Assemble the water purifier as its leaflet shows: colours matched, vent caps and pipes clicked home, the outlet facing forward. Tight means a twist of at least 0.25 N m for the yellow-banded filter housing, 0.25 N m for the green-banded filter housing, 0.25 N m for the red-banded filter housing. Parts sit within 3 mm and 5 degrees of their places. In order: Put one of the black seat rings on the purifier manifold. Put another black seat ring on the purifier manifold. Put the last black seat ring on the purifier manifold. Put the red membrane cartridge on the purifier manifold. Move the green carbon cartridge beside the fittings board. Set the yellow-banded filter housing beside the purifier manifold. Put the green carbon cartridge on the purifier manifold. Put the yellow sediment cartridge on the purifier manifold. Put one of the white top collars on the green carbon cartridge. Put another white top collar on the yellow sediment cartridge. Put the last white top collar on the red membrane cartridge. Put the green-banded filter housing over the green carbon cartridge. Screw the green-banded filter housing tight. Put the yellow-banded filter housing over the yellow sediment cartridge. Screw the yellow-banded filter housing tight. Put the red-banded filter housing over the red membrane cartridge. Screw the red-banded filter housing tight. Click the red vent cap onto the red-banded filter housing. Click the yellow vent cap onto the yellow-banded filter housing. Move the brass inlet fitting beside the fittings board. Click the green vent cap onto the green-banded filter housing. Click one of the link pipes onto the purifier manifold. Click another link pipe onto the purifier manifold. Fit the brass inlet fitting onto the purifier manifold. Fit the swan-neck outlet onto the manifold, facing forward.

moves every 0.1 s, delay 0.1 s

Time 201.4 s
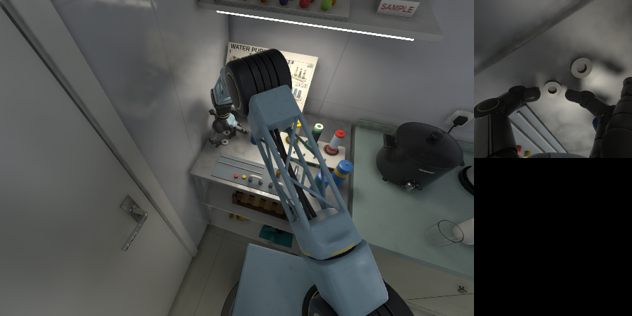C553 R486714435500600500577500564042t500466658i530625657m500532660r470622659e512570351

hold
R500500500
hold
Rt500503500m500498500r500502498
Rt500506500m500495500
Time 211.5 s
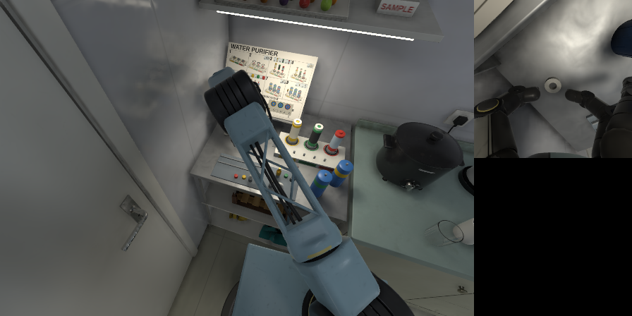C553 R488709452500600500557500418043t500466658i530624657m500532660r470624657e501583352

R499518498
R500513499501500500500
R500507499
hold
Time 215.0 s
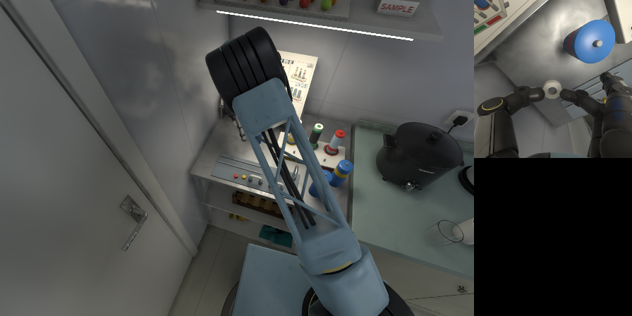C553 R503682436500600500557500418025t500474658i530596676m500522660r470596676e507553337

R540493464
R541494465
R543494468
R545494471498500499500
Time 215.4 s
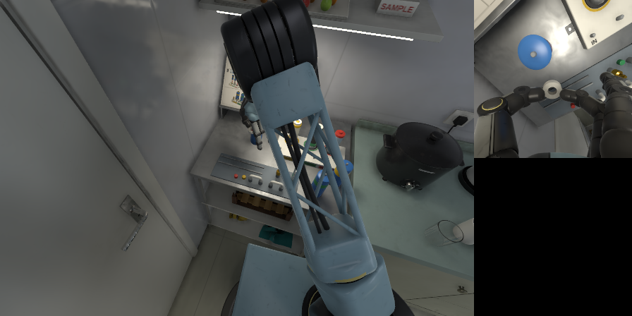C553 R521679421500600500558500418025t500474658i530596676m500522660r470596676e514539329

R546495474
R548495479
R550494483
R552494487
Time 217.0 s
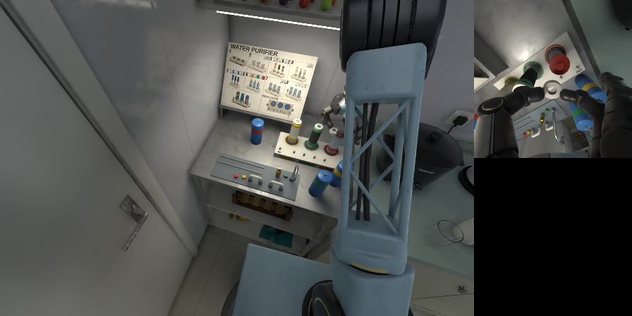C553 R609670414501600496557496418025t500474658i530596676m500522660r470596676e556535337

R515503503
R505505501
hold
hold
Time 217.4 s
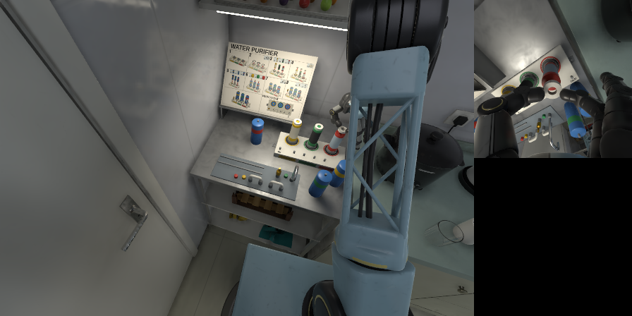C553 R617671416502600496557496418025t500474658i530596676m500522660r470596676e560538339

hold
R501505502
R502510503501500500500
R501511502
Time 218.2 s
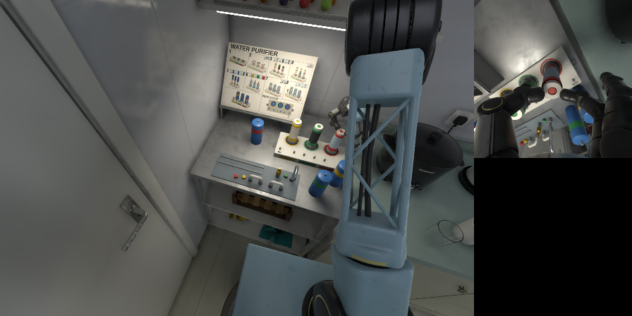C553 R617675417502600497557496418025t500474658i530596676m500522660r470596676e561540342

hold
Rt500505498i500499500m500492496r500499500
Rt500502500m500497499
Rt500499500i500501500m500501500r500501500
Ri500501500r500501500
Rt500498500
Rt500498500m500502500
Rt500496500m500504500
Rt500494500i500509495m500509500r500509495
Rt500494500i500516491r500516491
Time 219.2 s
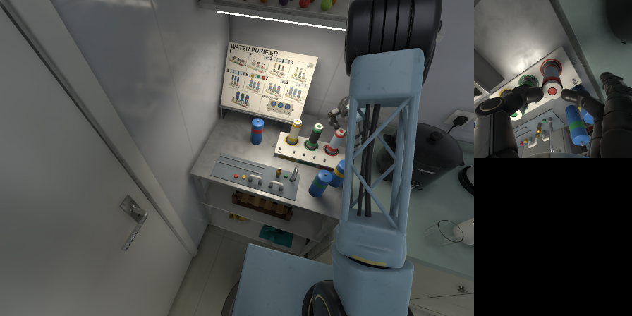C553 R617675417502600497557497418031t500471658i530596676m500525660r470596676e561540342

Rt500496500i500517490r500520487
Ri500516489r500518487
Ri500513490r500512490
R500499500i500511491r500508493
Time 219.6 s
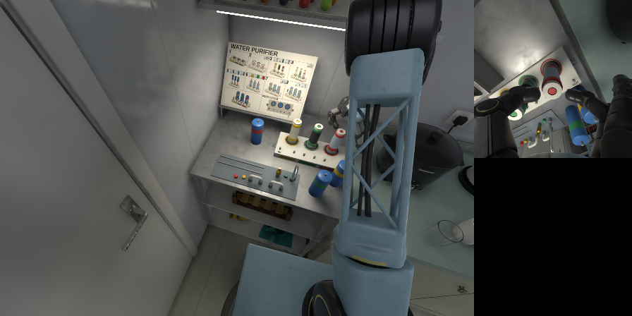C553 R617675417502600497557497418042t500466657i530615665m500532660r470618663e561540342

R500493500r500505496
R500488500
R500490499
hold
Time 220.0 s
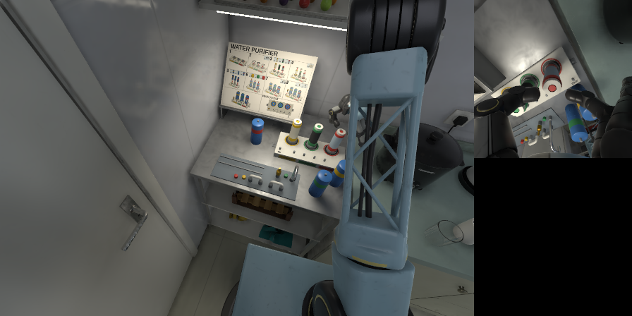C553 R617672417502600497557497418043t500466658i530624658m500532660r470625657e561539341

hold
hold
R500500500t500494508i500496504m500507507r500495504
Rt500478517i500485511m500525516r500485511
Rt500458520i500475517m500545518r500474517
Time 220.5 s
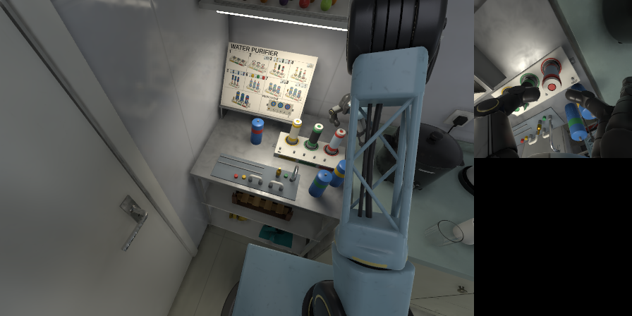C553 R617672417502600497557497418045t500465659i530624658m500533662r470624658e560538340

Rt500451511i500472516m500549510r500472516
Rt500466503i500480510r500479511
Rt500480498i500489505
Rt500490498m500504499r500496502
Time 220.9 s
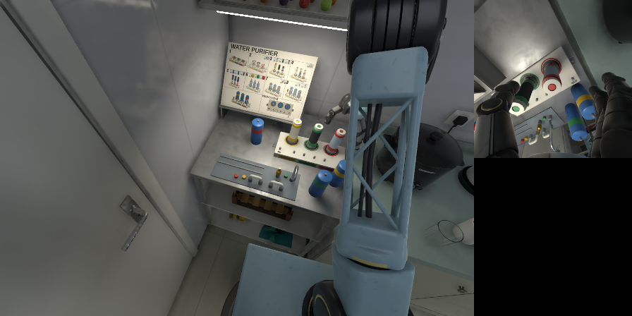C553 R617672417502600497557497418146t500417678i530595676m500586679r470595676e560538340

hold
R500498500t500500499i500497500m500498500r500497500
R499491499505499498500t500506499i500494500m500495500r500494500
R497483496511496496500t500509499i500491500m500492500r500491500
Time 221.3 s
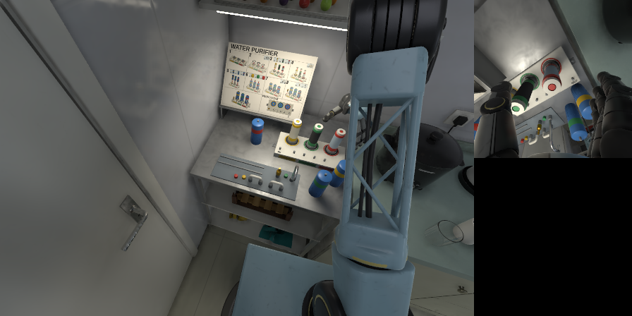C553 R617672417502600497557497418152t500408676i530590678m500590678r470590678e560538340

R491476491515490492500t500510499i500490500m500490500r500490500
R484475488515483489500t500510500i500490500m500490500r500490500
R478482485510477488500t500509500i500490500m500489500r500490500
R475490483504473487500t500507500i500490500m500489500r500490500
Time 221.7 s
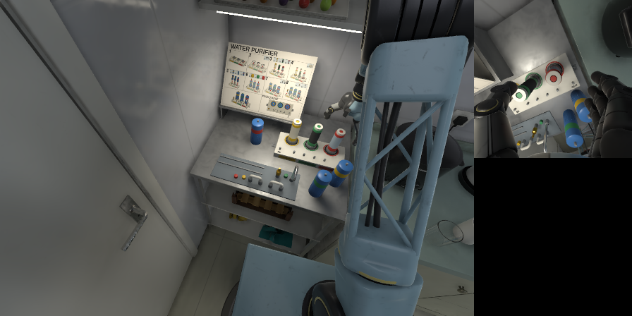C553 R614663414511598517569505428135t500420676i530578678m500578678r470578678e557525325

R474497483498471487500t500506500i500489500m500489500r500489500
R474500482495471488500t500506500i500489500m500489500r500489500
R476503481492472488500t500507500i500488500m500489500r500489500
R478504480491472488500t500508500i500488500m500489500r500489500
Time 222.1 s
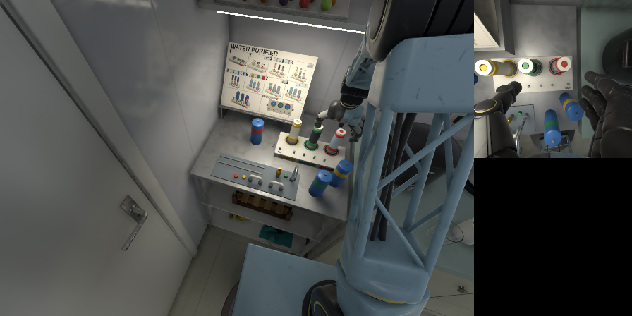C553 R603660407520595525593490464114t500428676i530565678m500564678r470565678e551517313

R480505479490472489500t500508500i500488500m500489500r500488500
R483504478490472489500t500509500i500489500m500489500r500488500
R487504476489472490500t500510500i500495500m500495500r500495500
R488504475488472490500t500510500i500495500m500495500r500495500
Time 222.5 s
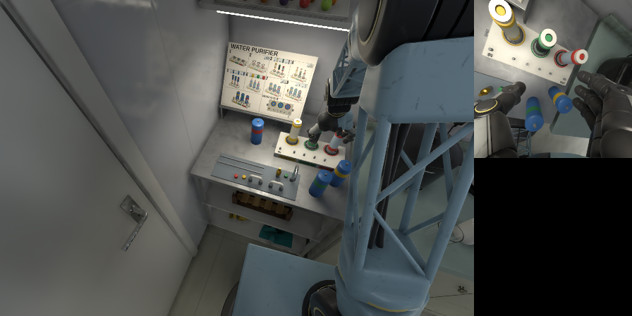C553 R594662397526594522595471509092t500436676i530551678m500551678r470551678e545515307

R491504474488472490500t500510500i500496500m500496500r500496500
R493504472487472491500t500510500
R496505471486473491500t500499500i500499500m500499500r500499500
R498505470486473492500t500502500i500497500m500496500r500497500
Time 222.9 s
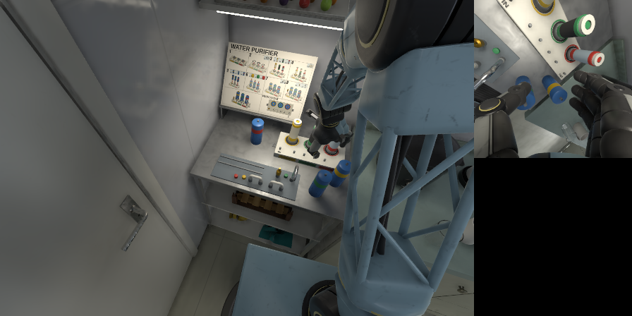C553 R590664386532593518576463553076t500447676i530546678m500546678r470546678e543512302

R499506470484473493500t500502500i500499500m500499500r500499500
R500508470482475494500t500504500
R500513475480478497500t500504500
R499516479479481500500t500502500i500499500m500499500r500499500
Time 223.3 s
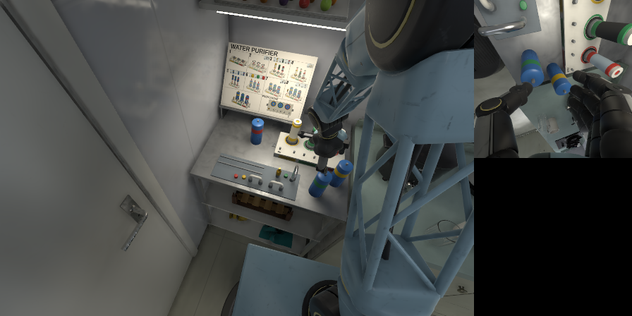C553 R590667372537592511543473586072t500449676i530545678m500544678r470544678e544511299

R500516487482489502500t500505499i500497500m500497500r500497500
R500514494487496503500t500502500i500501500m500501500r500501500
R500508499493499503500i500501500r500501500
R500503500
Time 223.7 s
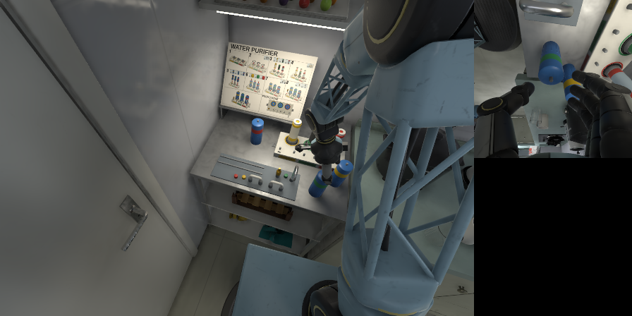C553 R589674366535593493525497597067t500453676i530543678m500543678r470543678e547514306

Rm500501500
hold
R500500500
hold
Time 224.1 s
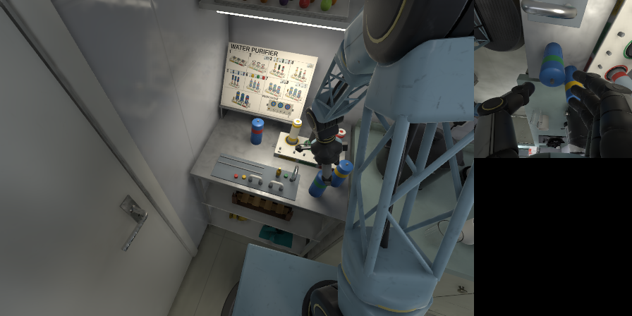C553 R589674365534594491525500597069t500452676i530544678m500545678r470544678e548515308

hold
R501499500
hold
hold
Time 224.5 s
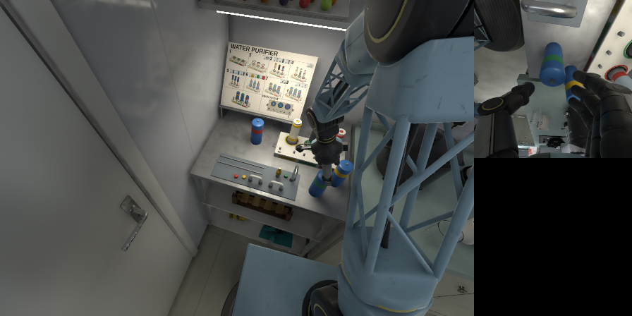C553 R590674365534594491526500597069t500452676i530544678m500545678r470544678e548514308

hold
R498510501
R497520501499501499500
R498526501
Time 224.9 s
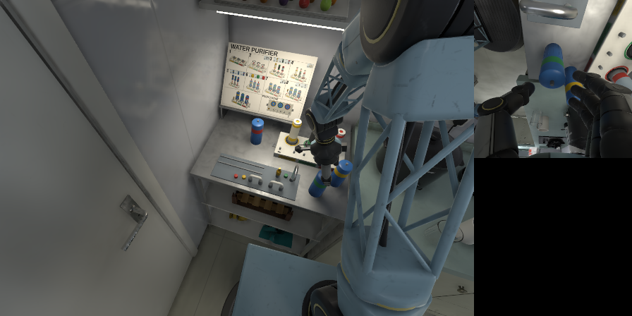C553 R589677366534594491526500597069t500452676i530545678m500545678r470544678e548515309

R499526500
R501520499
R500514500
R500507500
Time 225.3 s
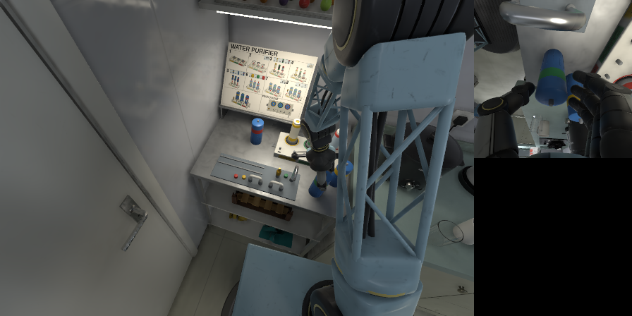C553 R589687366535593490526500596069t500452676i530545678m500545678r470544678e545521318

hold
hold
Rt500502500i500498500m500498500r500498500
Rt500505500i500495500m500495500r500495500
Rt500509500i500491500m500491500r500491500
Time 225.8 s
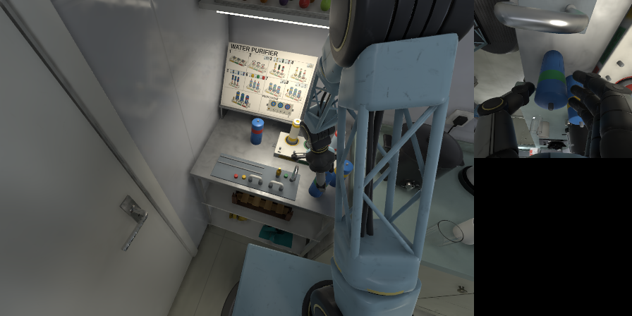C553 R589688366534593490526500596069t500453676i530544678m500545678r470544678e545522320

Rt500511500i500489500m500489500r500489500
Rt500504499i500498500m500498500r500498500
Rt500511497i500496499m500496499r500496499
Rt500522493i500492497m500489497r500492497
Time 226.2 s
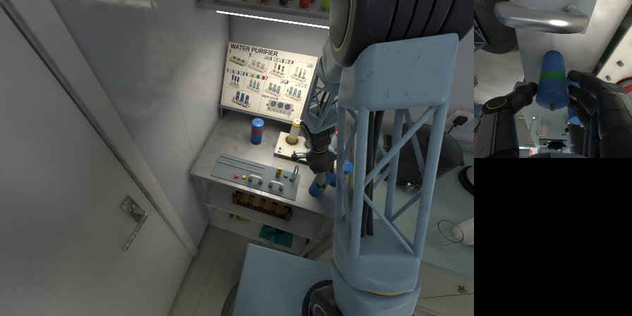C553 R589688366534593490526500596054t500460677i530535678m500537679r470535678e545522320

Rt500529490i500487496m500483495r500486496
R500499500t500525491m500481495r500489497
R500495500t500526491i500487497m500471493r500489498
R500491500t500525492
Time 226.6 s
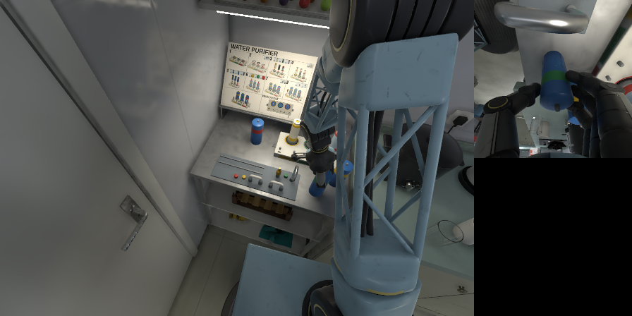C553 R589688366534593490526500596051t500467674i530530676m500541678r470529676e545522320

R500493500t500524493i500488498m500472494
R500497500t500523493i500490498m500473494r500492498
Rt500523493i500491498m500475494r500494498
Rt500521494i500493498m500477495r500495499
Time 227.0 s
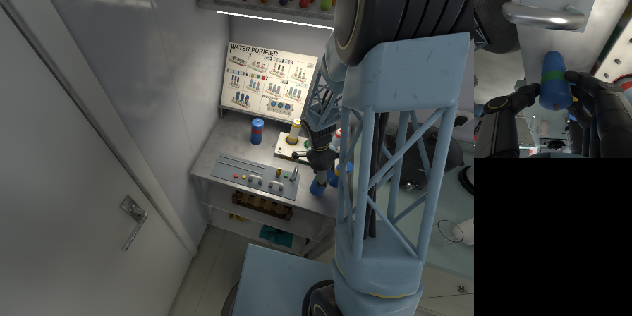C553 R589686366534593490526500596051t500466675i530528676m500540678r470527676e545521318

R500498500t500519495i500494499m500478496r500497500
R500490500t500518495
R500479501500499500500i500495499m500479495
R501466504500497501500t500517496m500479495r500497499
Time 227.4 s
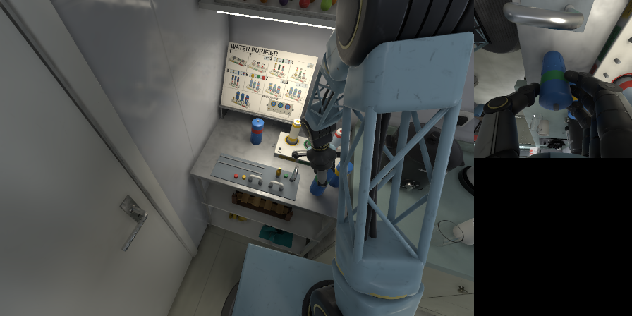C553 R589684366534593490526500596051t500465675i530529677m500540679r470527677e546520316

R502458510500494502500t500516496m500480495
R503456518500489503500t500515496i500496499r500498499
R504458525500484503500m500481496
R505465534500479504500t500515497r500499500
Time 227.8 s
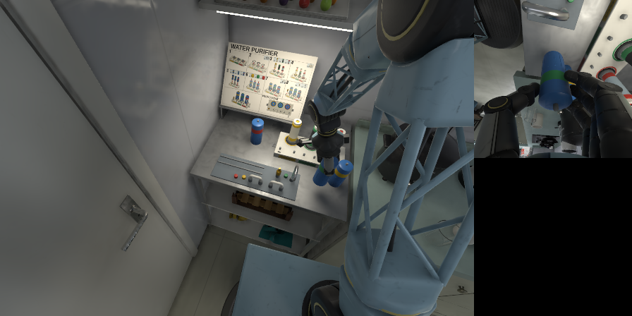C553 R589667370533594494516500599051t500465675i530528677m500539679r470527677e551512303

R505471539500475504500
R506475542501473503500t500514497
R506476544502473503500i500497499m500482496
R507477545502472502500
